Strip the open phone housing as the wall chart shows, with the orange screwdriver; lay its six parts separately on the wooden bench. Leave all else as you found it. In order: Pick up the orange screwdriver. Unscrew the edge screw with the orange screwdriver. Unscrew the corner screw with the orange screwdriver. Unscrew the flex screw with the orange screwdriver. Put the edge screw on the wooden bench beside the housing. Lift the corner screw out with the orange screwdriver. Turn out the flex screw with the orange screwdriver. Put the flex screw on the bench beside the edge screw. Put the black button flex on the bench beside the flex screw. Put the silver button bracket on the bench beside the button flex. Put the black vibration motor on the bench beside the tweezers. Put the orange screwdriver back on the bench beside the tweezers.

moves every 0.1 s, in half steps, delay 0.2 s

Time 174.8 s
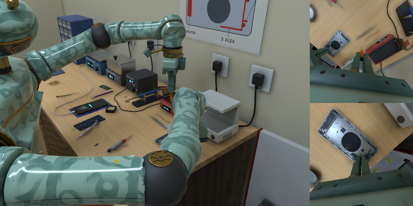C527 R521632412503598521600495508004e499578330 L512597460500600500525500597010e447553490

hold
hold
hold
hold
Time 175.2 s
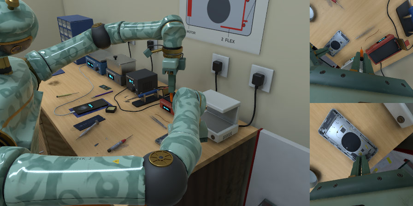C527 R521632412503598521600495508004e499578331 L512597461500600500525500597010e447553490

hold
hold
R498500500500500500497
hold
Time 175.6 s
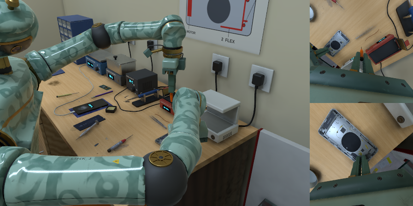C527 R521632412503598521600495508004e499578331 L512597461500600500525500597010e447553490

hold
R500500500
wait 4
R500496500
R500492500
R500488500
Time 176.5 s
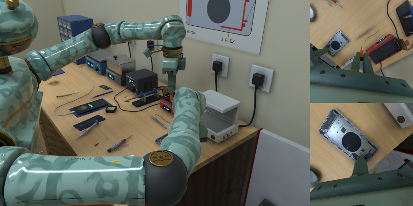C527 R520632412503598521600496508000e499578331 L512597461500600500525500597010e447553490

R500488500
R500490500
R498490500
hold
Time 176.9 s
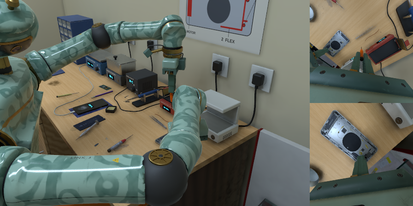C527 R521630412503598521600495508000e499577331 L512597461500600500525500597010e447553490

hold
R500500500
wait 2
R500496500500500500540
R500494500500500500540
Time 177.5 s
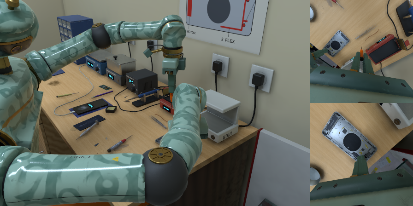C527 R521629412503598521600496508000e499577331 L512597461500600500525500597010e447553490

R500494500500500500535
hold
hold
hold
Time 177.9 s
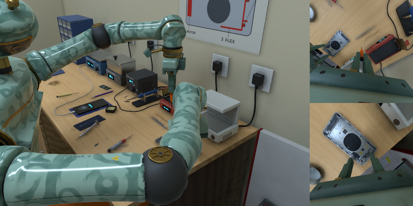C527 R521628412503598521600496508050e499576331 L512597461500600500525500597010e447553490

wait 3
R500500498494522504497
R500500498491542511500
R500500498489552515496
R500500498489552515496
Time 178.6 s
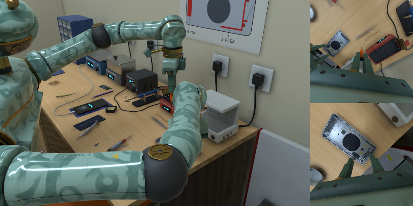C527 R521629412502598518600498498047e499575331 L512597460500600500525500597010e447553490

R498498496489552513500
R498498498487552513497
R498498498487552515500e496476526
R500498498489552515500
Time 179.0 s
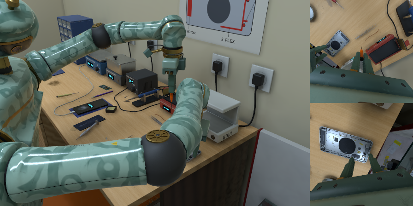C527 R521629411497599511592507461040e499572336 L512597461500600500525500597010e447553490

R500498498489552513500
R498498498489550513495
R496500498489552515500
R498500500489552515500
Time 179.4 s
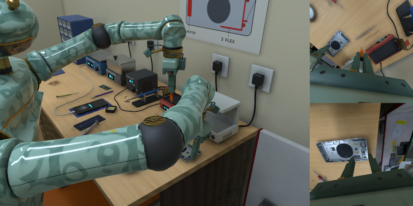C527 R520629411489599504570511429035e498568341 L512597460500600500525500597010e447553490

R498498500489552513500
R498498500489550513495
R498498500489550515500
R498498500487552515500e497514514
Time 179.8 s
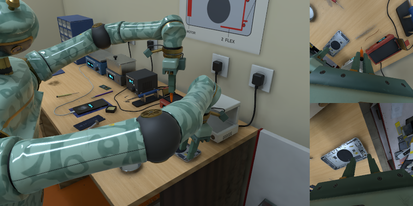C527 R520629411480598502537510408030e497567346 L512597461500600500525500597010e447553490

R496498502487552515500e497522508
R498500502489550513496e500526506
R498504500491542511500
R498510500493530508500e500522502
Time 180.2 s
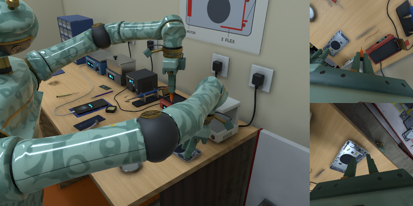C527 R519628411470595503500503400026e497569349 L512597461500600500525500597010e447553490

R500506500496516504500e500518500
hold
hold
hold
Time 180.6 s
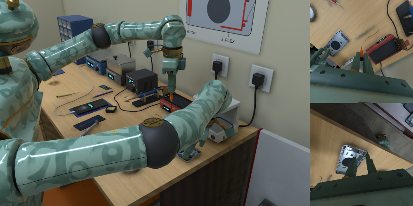C527 R520629411466594505481499402026e497573349 L512597461500600500525500597010e447553490

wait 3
R498498500500500500482
hold
hold
R500500500
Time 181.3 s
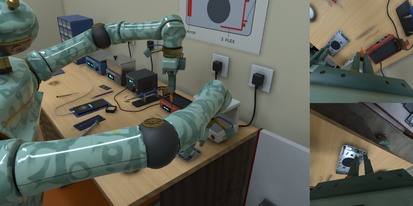C527 R519629411466594505481499402005e497573349 L512597461500600500525500597010e447553490

hold
R498502500
R498502500e500510500
R498504500e500516500
R500506500
R500506500
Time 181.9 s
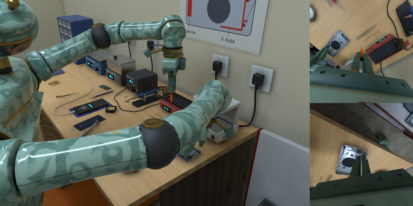C527 R519630412466594505481499402006e497574349 L512597461500600500525500597010e447553490

R500504500
R498504500
R498504500
R500506500
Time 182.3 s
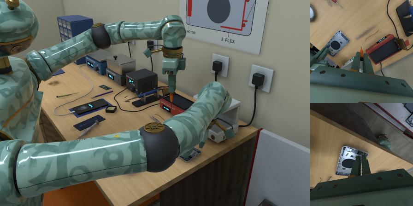C527 R519631412466594505481499402006e497576349 L512597461500600500525500597010e447553490

R500506498
R498506500
R500500500
hold
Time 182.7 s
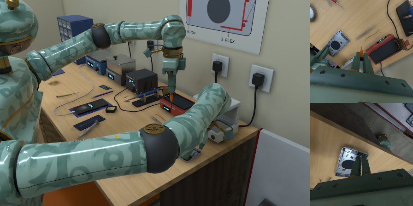C527 R519632412466594505481499402005e497577349 L512597461500600500525500597010e447553490

hold
hold
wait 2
R498500500
hold
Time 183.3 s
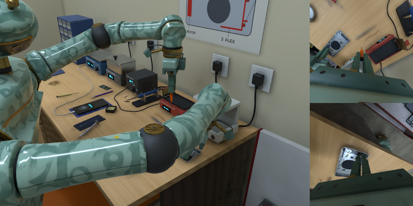C527 R519632412466594505481499402006e497577349 L512597460500600500525500597010e447553490

hold
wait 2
R500500500500500500497
hold
hold
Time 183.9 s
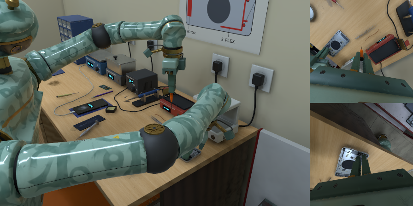C527 R519632412466594505481499402006e497577349 L512597461500600500525500597010e447553490

hold
R498500500
hold
hold
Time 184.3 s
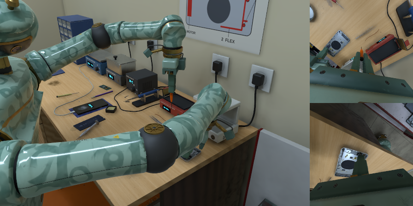C527 R519632412466594505481499402000e497577349 L512597460500600500525500597010e447553490

hold
hold
R500496500
R500492500
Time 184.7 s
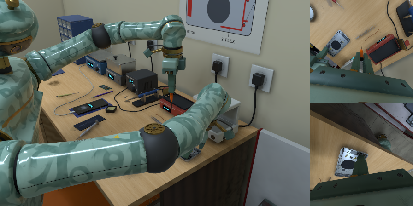C527 R519632412467594505481499402000e497577349 L512597461500600500525500597010e447553490

R498488500
R498486498
R500486498
R500488500
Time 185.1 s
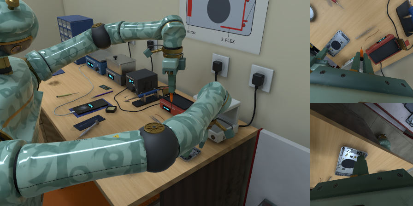C527 R519631412466594505481499402000e497576349 L512597461500600500525500597010e447553490

R500492500
hold
hold
hold
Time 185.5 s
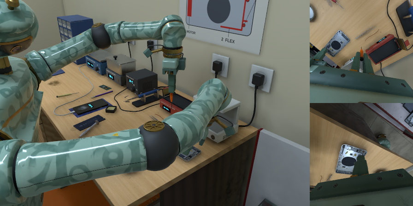C527 R519628411466594505481499402000e497575349 L512597461500600500525500597010e447553490

hold
R500502500495502478500
R500502502489504455500
R500500502487504445500
R500500502487504445500
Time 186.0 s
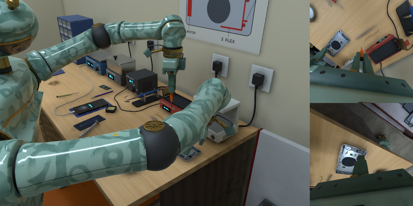C527 R519629411471596504481498402000e497574347 L512597461500600500525500597010e447553490

R500500502487506445500
R498498500487506445500
R498494500486504443500
R498494502486504443500
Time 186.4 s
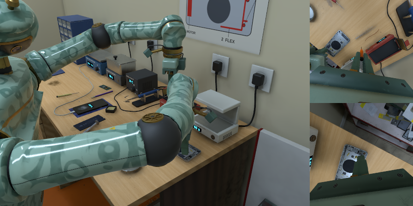C527 R519629412511599495476497403000e497567344 L512597461500600500525500597010e447553490

R498492502487504445500
R498492502487504449500
R498492502492504468500
R498496500495502488500
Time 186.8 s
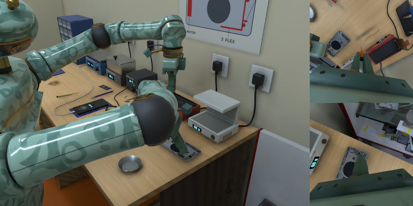C527 R519628412550585484472499404000e495560351 L512597461500600500525500597010e447553490

hold
R500500500500500500500
hold
hold
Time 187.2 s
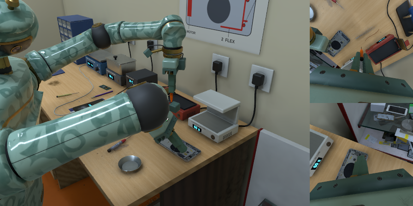C527 R519627412561577480470499405000e493558356 L512597460500600500525500597010e447553490

hold
R506504496500500500512
R514508493500500500522
R520508493
R518508493
R510504495
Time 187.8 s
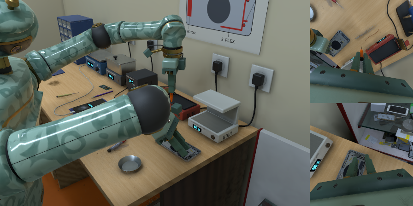C527 R521628411561577480470499405022e493559356 L512597460500600500525500597010e447553490

R504502498
hold
hold
hold
hold
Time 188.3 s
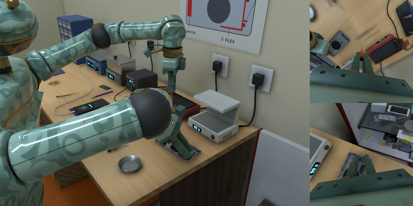C527 R523629411561577480470499405022e494560354 L512597461500600500525500597010e447553490

hold
R500500500498494500478
R500500500498488500500
R498502500498484500500e503498488
R498502502500484500500
R500500502500490500500
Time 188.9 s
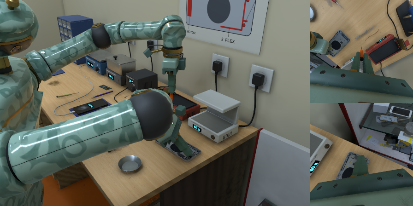C527 R523629411562577483475498403000e494560353 L512597461500600500525500597010e447553490

hold
hold
hold
hold
hold
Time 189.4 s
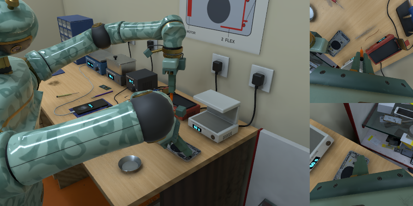C527 R523630411563577487481498402000e495560352 L512597461500600500525500597010e447553490

hold
hold
hold
R500500500500500500510
R500500498500500500508
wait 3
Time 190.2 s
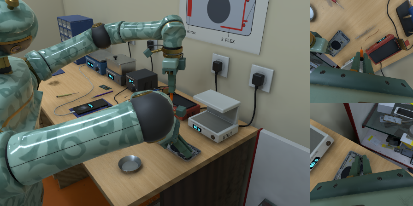C527 R523630411563577487481498402009e495560351 L512597461500600500525500597010e447553490

R500500500
R500502500
R500504500
R500504500
R500506498
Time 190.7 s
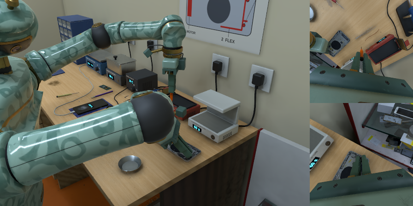C527 R523630411563577487481498402006e495560351 L512597461500600500525500597010e447553490

R498506498
R498506500
R500504500
R500500500
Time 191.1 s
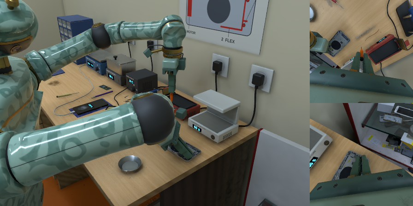C527 R523631411563577487481498402006e495561351 L512597460500600500525500597010e447553490

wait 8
R500498500
R500496500
hold
R498498500
R498502500
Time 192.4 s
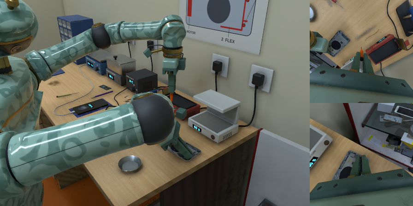C527 R523631411563577486481498402006e495561352 L512597461500600500525500597010e447553490

hold
R500504500
R500504500
hold
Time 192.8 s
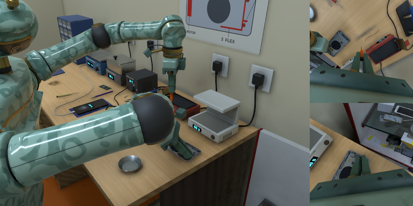C527 R523631411563577487481498402006e495561352 L512597460500600500525500597010e447553490

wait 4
R500506500
R500508500
hold
R500510500500500502497
hold
hold
hold
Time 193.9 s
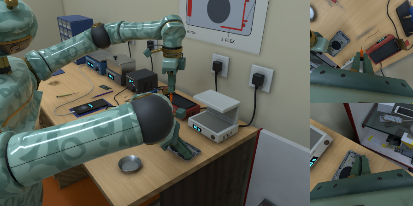C527 R523631411563576486481498402002e495562352 L512597460500600500525500597010e447553490

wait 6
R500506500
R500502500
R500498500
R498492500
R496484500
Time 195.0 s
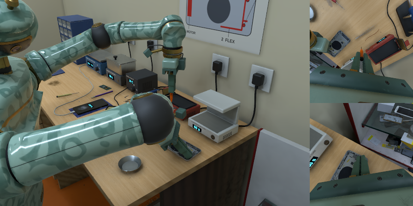C527 R523631411563577486481498402002e495561352 L512597461500600500525500597010e447553490

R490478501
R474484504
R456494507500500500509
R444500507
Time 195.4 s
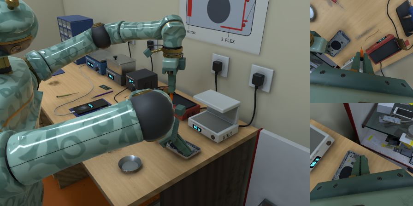C527 R522628411563577487481498402003e494559351 L512597461500600500525500597010e447553490

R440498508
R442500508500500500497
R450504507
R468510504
